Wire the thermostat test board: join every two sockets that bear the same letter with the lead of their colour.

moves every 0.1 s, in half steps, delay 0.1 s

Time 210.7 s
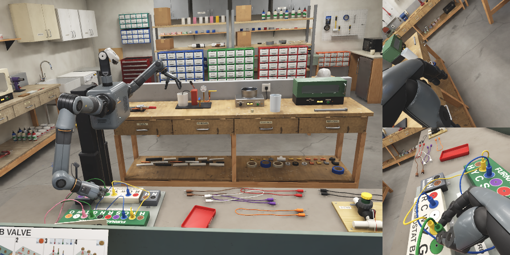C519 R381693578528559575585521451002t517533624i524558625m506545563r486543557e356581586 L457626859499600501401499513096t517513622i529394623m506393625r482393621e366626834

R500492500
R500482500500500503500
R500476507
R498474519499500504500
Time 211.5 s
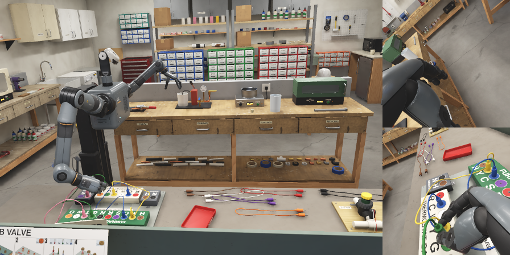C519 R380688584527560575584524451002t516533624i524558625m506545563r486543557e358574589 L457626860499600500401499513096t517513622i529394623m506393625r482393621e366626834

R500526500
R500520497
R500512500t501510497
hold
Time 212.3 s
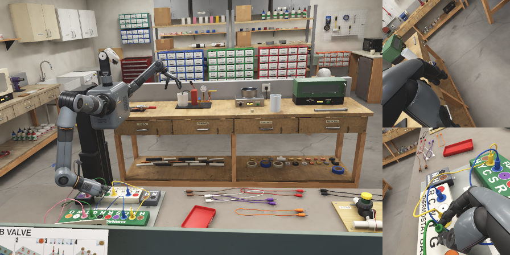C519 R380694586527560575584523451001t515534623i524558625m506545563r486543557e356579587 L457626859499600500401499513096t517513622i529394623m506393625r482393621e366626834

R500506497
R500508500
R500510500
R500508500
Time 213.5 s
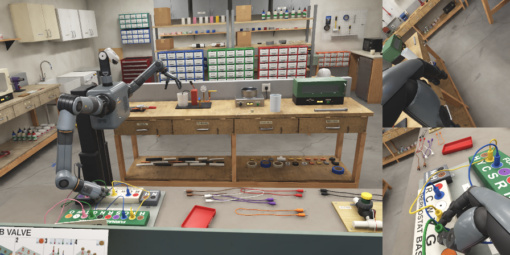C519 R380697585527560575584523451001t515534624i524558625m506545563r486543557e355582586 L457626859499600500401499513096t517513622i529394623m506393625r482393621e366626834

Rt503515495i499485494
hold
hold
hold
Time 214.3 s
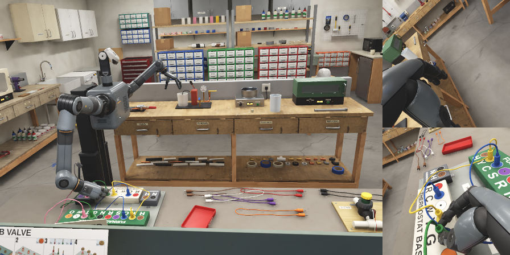C519 R380697585527560575584524451000t514534623i524557625m506545563r486543557e355582586 L457626859499600501401499513096t517513622i529394623m506393625r482393621e366626834

R500504500t504517495i498484493
R500506500t504518494i498482492
R500506500t505519494
R500508500
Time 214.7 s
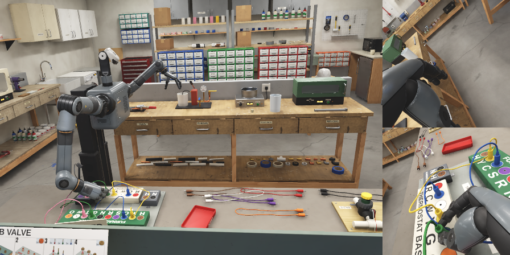C519 R380698585527560575584523451000t514534623i524557625m506545563r486543557e355582586 L457626859499600500401499513096t517513622i529394623m506393625r482393621e366626834

R502508501
R502508501
R500510500
R500510500
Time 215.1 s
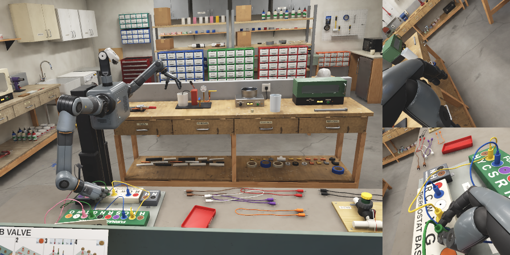C519 R380698585527560575584523451000t515534624i524557625m506545563r486543557e355583586 L457626860499600500401499513096t517513622i529394623m506393625r482393621e366626834

R500512503
R500512503
hold
hold
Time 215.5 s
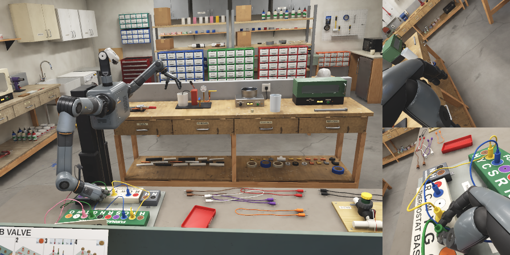C519 R380699585527560575584523451000t515534624i524556625m506545563r486543557e355584586 L457626859499600500401499513096t517513622i529394623m506393625r482393621e366626834

hold
R501500498
hold
R500502500
hold
R500500500
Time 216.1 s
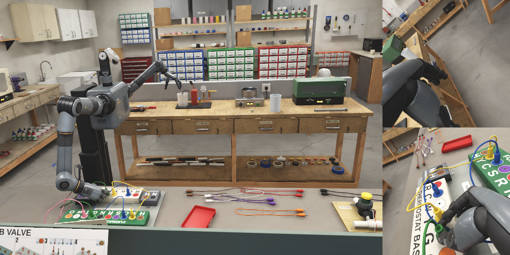C519 R380699585527560575584523451000t514534624i524557625m506545563r486543557e355584586 L457626859499600500401499513096t517513622i529394623m506393625r482393621e366626834

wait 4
Rt504513496i499489495m500499503r500499502
Rt503502499i500500499m500500506r500497506
Rt503495500i501507500m500498508r500499506
Rt503494500i501507500m500500506r500499506
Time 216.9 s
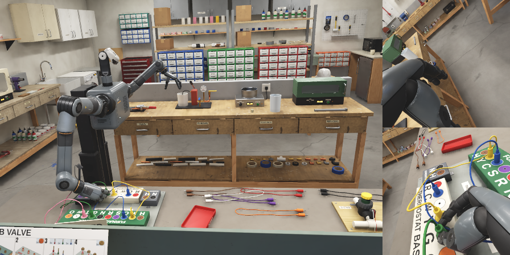C519 R380699585527560575584524451002t515533623i525558625m506545568r487541560e355584586 L457626859499600500401499513096t517513622i529394623m506393625r482393621e366626834

Rt502494500i501507500m500500505r500500505
Ri500503500m500500504
Rt500499500
Rt500501500i500499500
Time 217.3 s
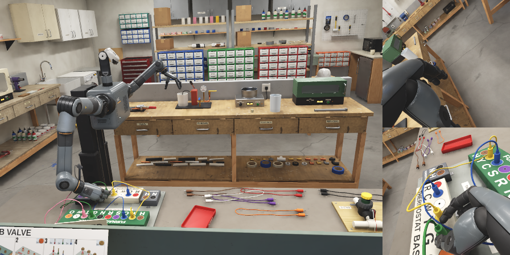C519 R380699585527560575584523451011t517527623i525565625m506544574r487541566e355584586 L457626859499600500401499513096t517513622i529394623m506393625r482393621e366626834

hold
R498496496
R493482482
R490458470
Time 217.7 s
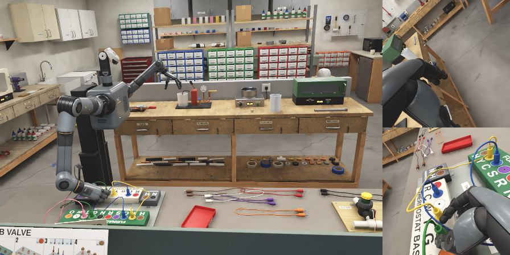C519 R380699585527560575584523451009t517528623i525564625m506544575r487541566e355583586 L457626859499600501401499513096t517513622i529394623m506393625r482393621e366626834

R487420470498498499500
R486396482494494495500
R478416509478484486500
R469450532463472475500
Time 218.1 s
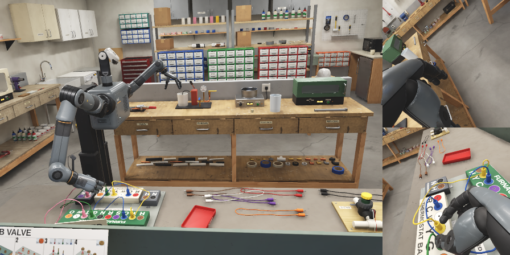C519 R377682579526563573586519453009t517528623i525564625m506544575r487541566e358573590 L457626859499600501401499513096t517513622i529394623m506393625r482393621e366626834

R465478541455466469500
R462494541454464468500
R462500541454464468500
R461500543454464471500
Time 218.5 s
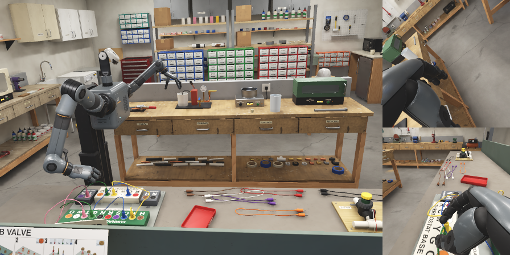C519 R369678588526579556596487475009t517528623i525564625m506544575r487541566e360567593 L457626859499600500401499513096t517513622i529394623m506393625r482393621e366626834

R461500543453464473500
R461500543451464471500
R461500543451464471500
R461502543453466473500
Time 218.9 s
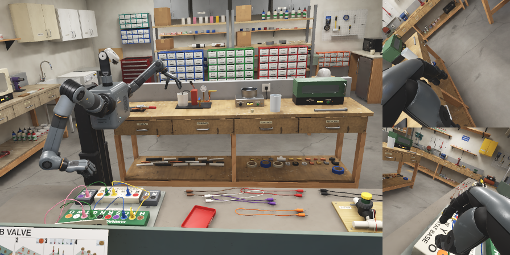C519 R361678596532589532592463509009t517528623i525564625m506544575r487541566e359568593 L457626859499600500401499513096t517513622i529394623m506393625r482393621e366626834

R459502542452466474500
R459502542451464476500
R461504543451464476500
R461508543449464475500
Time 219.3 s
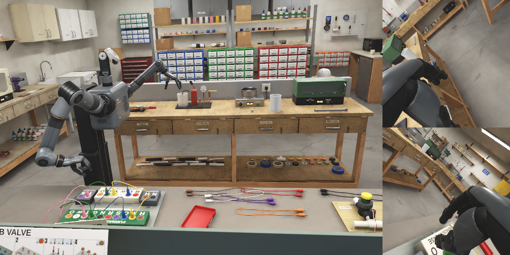C519 R352678604545589509577456546009t517528623i525564625m506544575r487541566e357570591 L457626859499600501401499513096t517513622i529394623m506393625r482393621e366626834

R459516542449464475500
R459520539451466479500
R465518534457470481500
R473516527464474485500
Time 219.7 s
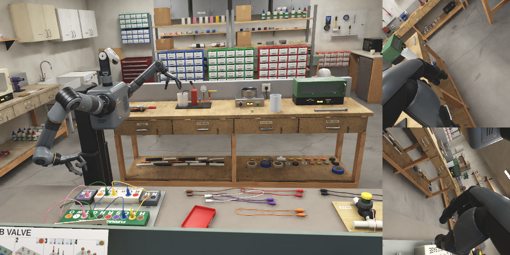C519 R344681613560579491554467577009t517528623i525564625m506544575r487541566e354576589 L457626859499600500401499513096t517513622i529394623m506393625r482393621e366626834

R479512522473480490500
R485508514480486493500
R492504507491492496500
hold
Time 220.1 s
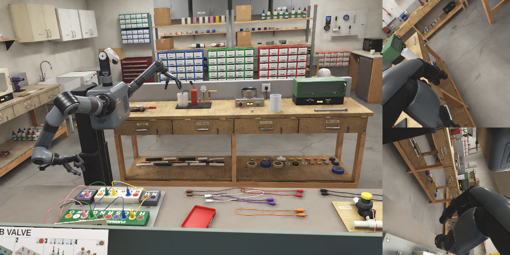C519 R341683617568572485541479589009t517528623i525564625m506544575r487541566e352581587 L457626859499600500401499513096t517513622i529394623m506393625r482393621e366626834

hold
hold
B501500500
B504500500
B509500500
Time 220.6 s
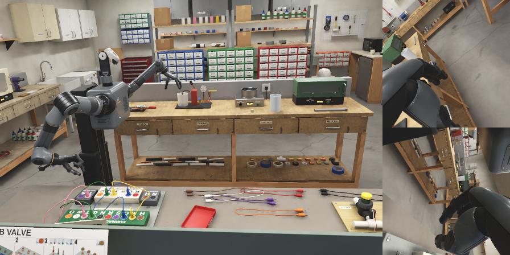C519 R341683617568572486541479589009t517528623i525564625m506544575r487541566e352581587 L457626859499600500401499513096t517513622i529394623m506393625r482393621e366626834

B513500500
B518500500
B522500500
B526500500
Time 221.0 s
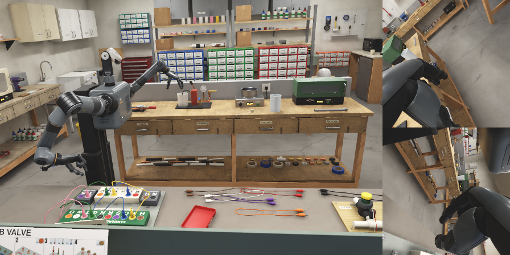C519 R346683616568572486541479589009t517528623i525564625m506544575r487541566e357581586 L462626859500600500401499513096t517513622i529394623m506393625r482393621e371626833

B530500500
B534500500
B538500500
B542500500
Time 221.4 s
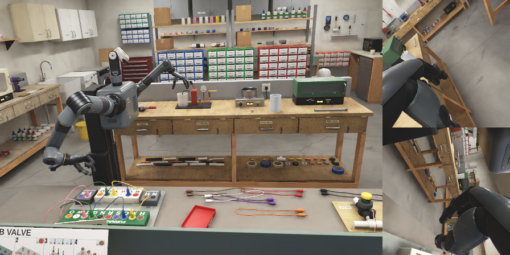C519 R358683614568572486541479589009t517528623i525564625m506544575r487541566e369581585 L474626857500600500401500513096t517513622i529394623m506393625r482393621e384626831

B545500500
B548500500
B552500500
B556500500
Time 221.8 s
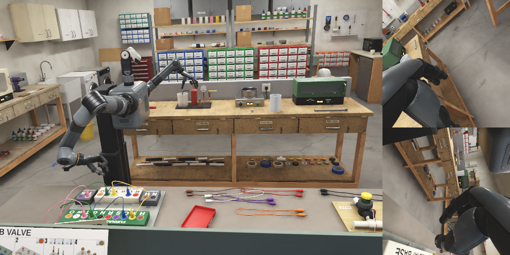C519 R377683612568572486541479589009t517528623i525564625m506544575r487541566e388581582 L494626854499600500401499513096t517513622i529394623m506393625r482393621e403626829

B558500500
B561500500
B563500500
B566500500
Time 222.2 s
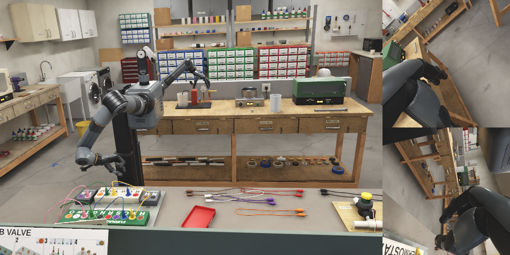C519 R402683609568572486541479589009t517528623i525564625m506544575r487541566e413581579 L519626851499600500401499513096t517513622i529394623m506393625r482393621e428626826

B568500500
B570500500
B571500499
B573500499
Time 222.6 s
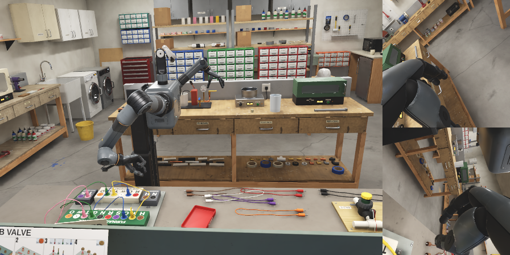C519 R431683605568572486541479589009t517528623i525564625m506544575r487541566e442581575 L547626847499600500401499513096t517513622i529394623m506393625r482393621e457626822

B575500500
B575500500
B576500500
B576500500
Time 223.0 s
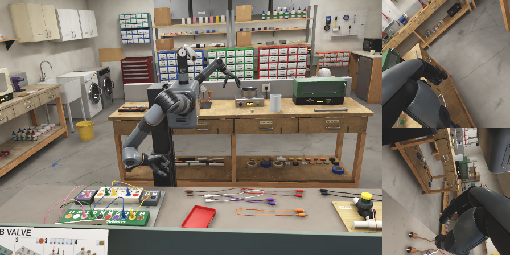C519 R463683601568572486541479589009t517528623i525564625m506544575r487541566e474581571 L579626843499600500401499513096t517513622i529394623m506393625r482393621e488626818

B576500500
B576500500
B576500500
B576500500
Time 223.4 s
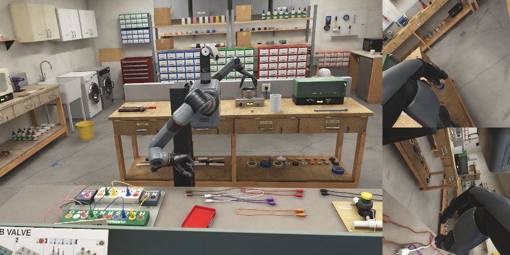C519 R495683596568572486541479589009t517528623i525564625m506544575r487541566e506581567 L612626839499600500401499513096t517513622i529394623m506393625r482393621e521626813

B575500500
B574500500
B572500500
B571500500
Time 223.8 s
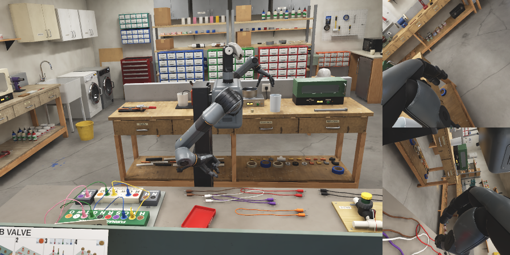C519 R528683592568572486541479589009t517528623i525564625m506544575r487541566e538581562 L644626834499600501401499513096t517513622i529394623m506393625r482393621e553626809

B569500499
B567500499
B564500500
B562500500
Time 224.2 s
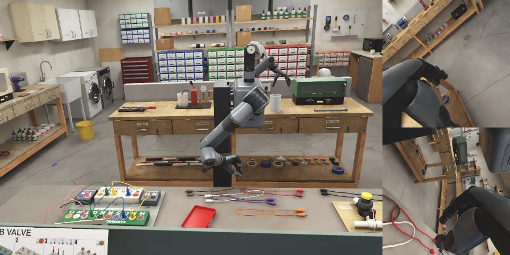C519 R557683588568572486541479589009t517528623i525564625m506544575r487541566e568581558 L674626830499600501401499513096t517513622i529394623m506393625r482393621e583626805

B560500500
B557500500
B554500500
B550500500
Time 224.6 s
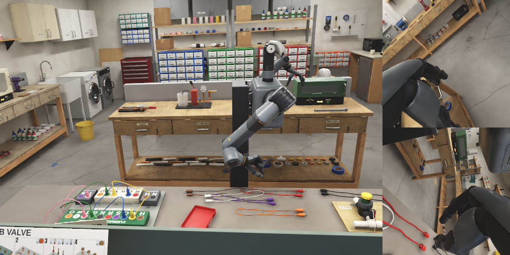C519 R583683585568572486541479589009t517528623i525564625m506544575r487541566e594581555 L700626827499600501401499513096t517513622i529394623m506393625r482393621e609626802

B547500500
B543500500
B540500500
B536500500
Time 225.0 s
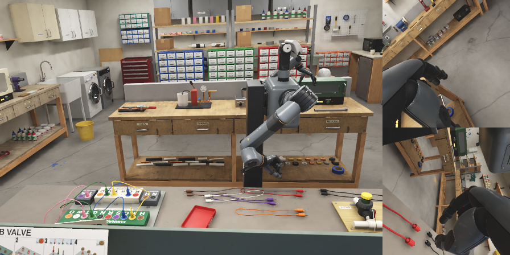C519 R603683582568572486541479589009t517528623i525564625m506544575r487541566e614581552 L721626824499600501401499513096t517513622i529394623m506393625r482393621e629626799

B532500500
B528500500
B524500500
B520500500
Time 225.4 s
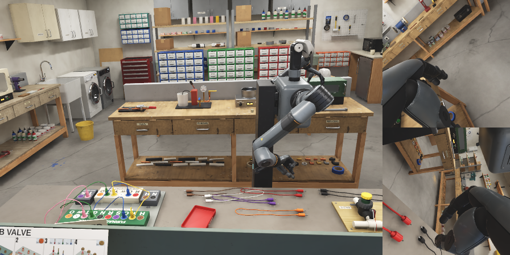C519 R618683580568572486541479589009t517528623i525564625m506544575r487541566e628581550 L735626822499600501401499513096t517513622i529394623m506393625r482393621e643626797

B515500500
B511500500
B507500500
hold
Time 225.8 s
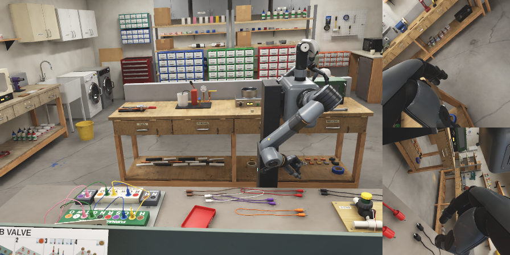C519 R625683579568572486541479589009t517528623i525564625m506544575r487541566e635581549 L742626821499600501401499513096t517513622i529394623m506393625r482393621e650626796

hold
hold
hold
hold
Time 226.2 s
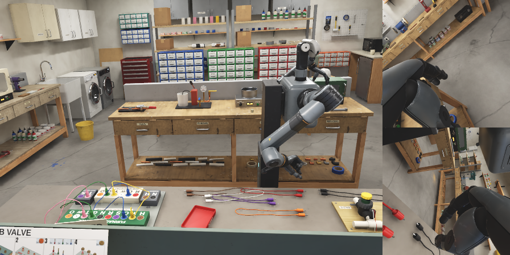C519 R625683579568572486541479589009t517528623i525564625m506544575r487541566e636581549 L742626821499600501401499513096t517513622i529394623m506393625r482393621e651626796

R500506500
R499538502
R497570500
R496588499500498500500
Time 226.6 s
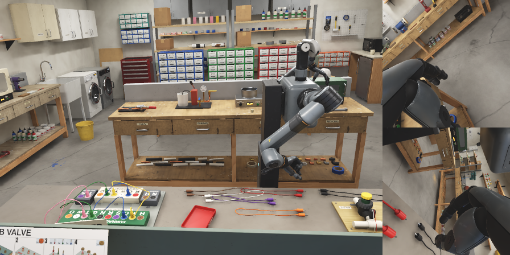C519 R625686579568572486541479589009t517528623i525564625m506544575r487541566e635584549 L742626821499600500401499513096t517513622i529394623m506393625r482393621e651626796

R493584500
R497552500
hold
R502500501
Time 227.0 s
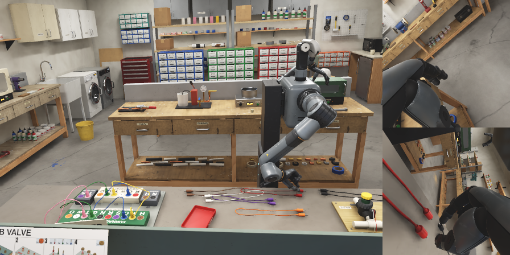C519 R624702579569571486540478589009t517528623i525564625m506544575r487541566e630597547 L742626821499600501401499513096t517513622i529394623m506393625r482393621e651626796

hold
R500500500
R498504499
R500508500
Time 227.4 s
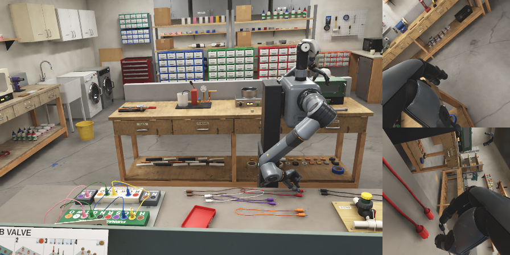C519 R624702579568572486540479589009t517528623i525564625m506544575r487541566e630597547 L742626821499600500401499513096t517513622i529394623m506393625r482393621e651626796

R503510500
R503512500
R501512498
R501510498
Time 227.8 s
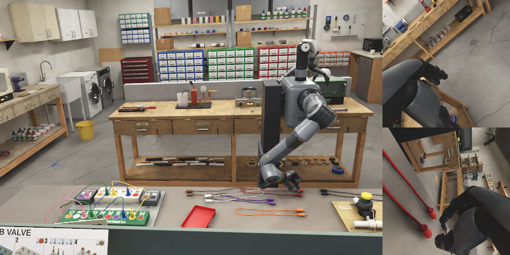C519 R624705579568572486540479589009t517528623i525564625m506544575r487541566e630599547 L742626821499600500401499513096t517513622i529394623m506393625r482393621e651626796

R502510501
R502512501499500502500
R501512498
R501510498
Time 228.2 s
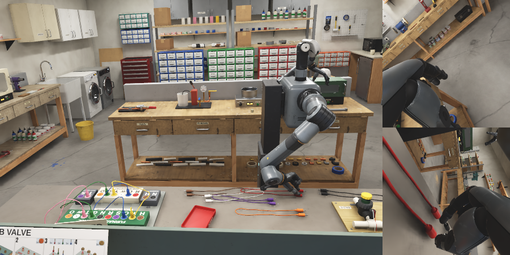C519 R625707579568572486541479589009t517528623i525564625m506544575r487541566e629601547 L742626821499600501401499513096t517513622i529394623m506393625r482393621e651626796

R500510500
R499512502
R500512500
R500510500
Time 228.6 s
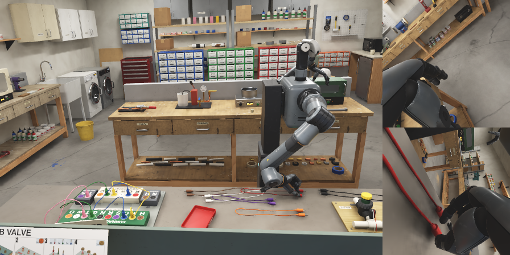C519 R625710579568572486541480589009t517528623i525564625m506544575r487541566e629603547 L742626821499600500401499513096t517513622i529394623m506393625r482393621e651626796

R500510500
R500512500
R500500500
hold
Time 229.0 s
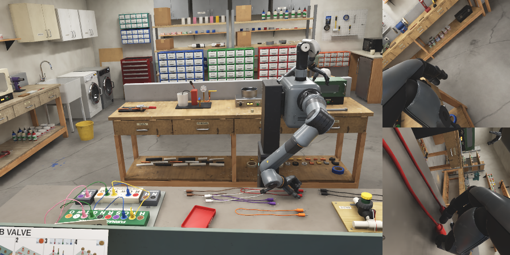C519 R625712579568572486541480589008t516529623i525564625m506544575r487541566e628604547 L742626821499600500401499513096t517513622i529394623m506393625r482393621e651626796

hold
hold
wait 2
Rt500499500
R500508500t500504500i500496500
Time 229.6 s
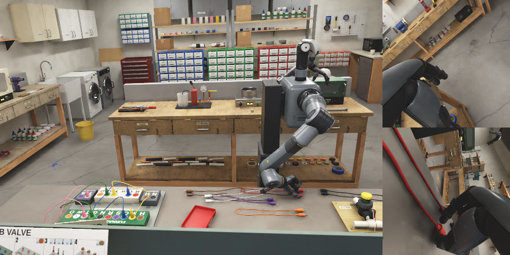C519 R625711579568572486541480589009t517529623i525564625m506544575r487541566e629604547 L742626821499600500401499513096t517513622i529394623m506393625r482393621e651626796

R500514500
R501512498i499496500
R501514498t502504500i500496500
Rt502504500i500495500
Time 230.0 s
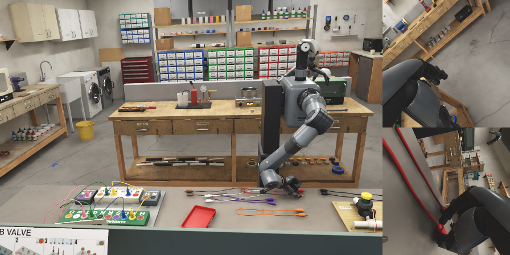C519 R625712579568572486541479589005t515531623i525562625m506544575r487541566e628605547 L742626822499600500401499513096t517513622i529394623m506393625r482393621e651626796

R501514496t502504500i500495500
Rt502502499i500497499
R502510494t502509497i499491496m500500498r500500498
R502486494499502504500t503515495i499484493m500500497r500500497
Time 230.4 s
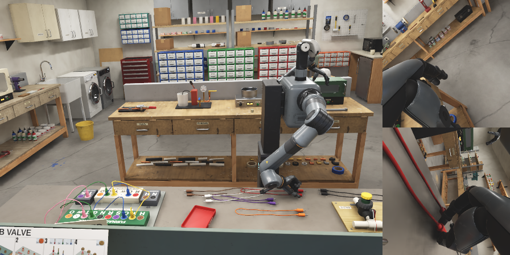C519 R625712580568572486541478589002t516533624i525560625m506544575r487541566e628605547 L742627822499600500401499513096t517513622i529394623m506393625r482393621e651626796

R502454494500504507500t502516495i498482493
R501410498501504508500t502513496i499486495m500500497r500500497
R503378502503500510500t503508498i500492498m500500497r500500497
R502364504502494507500t504507498i500494498m500500497
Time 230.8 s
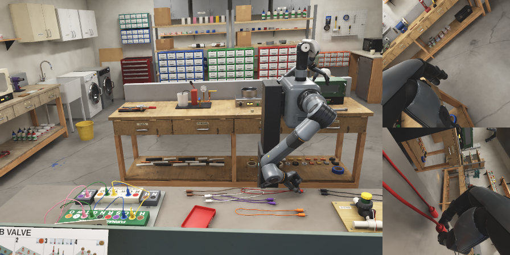C519 R625702579565575485543480588000t514535623i524558624m506544572r487541563e631594547 L742626821499600501401499513096t517513622i529394623m506393625r482393621e651626796

R502364501504486501500t504509498i499491497m500500497r500500497
R498366499502482497500t503511497i499489496m500500497
R492368497498480493500t503513496i499487495m500500497r500501497
R482370501484476485500t503515495i499486494m500500497
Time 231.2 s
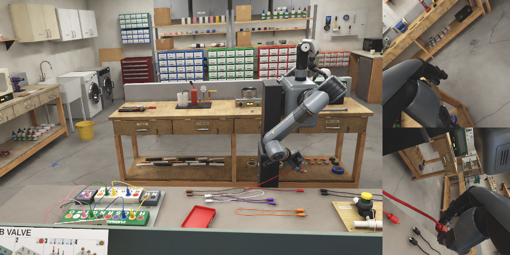C519 R625673579563577491537480591000t516535623i525559625m506544568r487541560e642570554 L742626822499600500401499513096t517513622i529394623m506393625r482393621e651626796

R471372506471472479500t504516494i499484493m500500497r500501498
R464374508465470474500m500501498r500501499
R457376508468472476500t504517494i498483493m500501498r500501499e532490511
R445384504487480498500e536506499
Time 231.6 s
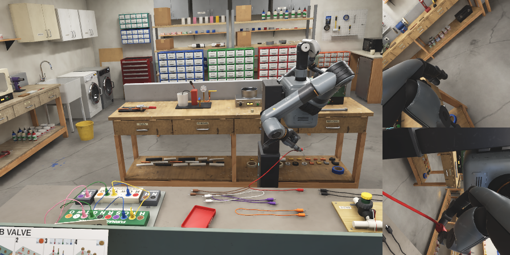C519 R620646580574567491517495598000t515535623i524558624m506544564r487542557e651558562 L742626821499600501401499513096t517513622i529394623m506393625r482393621e651626796

R434392501508492523500e534508498
R430402500522500541500
R428410504532506551500
R425416504535508556500
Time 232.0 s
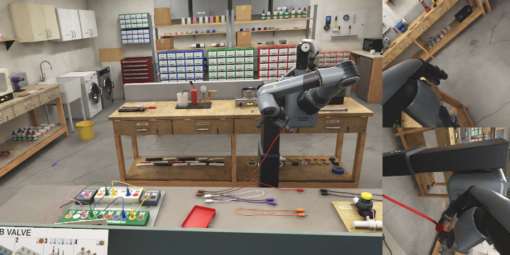C519 R606623581565576497509495599000t514535623i524558624m506545563r486543557e658559562 L742626821499600501401499513096t517513622i529394623m506393625r482393621e651626796

R426418502535508556500
R424420501534506558500
R424422501533504559500
R422424502530500560500t506517494
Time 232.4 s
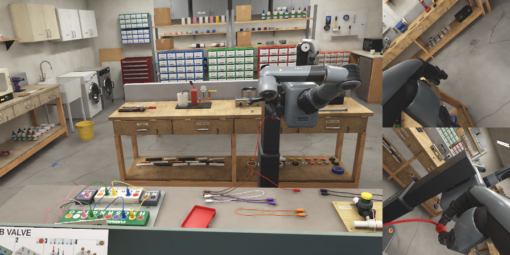C519 R589606582529594517520477595000t514535623i524558624m506545563r486543557e660562560 L742626821499600500401499513096t517513622i529394623m506393625r482393621e651626796

R419428505528494560500
R416430505526488562500e497504498
R415432507525486561500e496494502
R415434507525484561500
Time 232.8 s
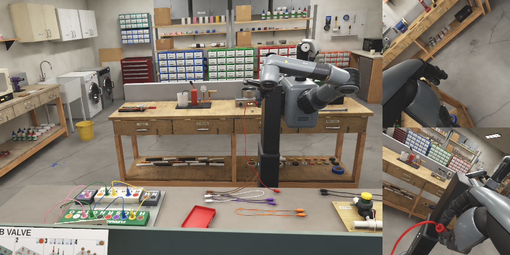C519 R570590584486592536530469590000t514535623i524558624m506545563r486543557e658565557 L742626821499600501401499513096t517513622i529394623m506393625r482393621e651626796

R415434507528484560500
R421426506530484557500e486506495
R429416505531486553500e483498500
R448414503532488541500
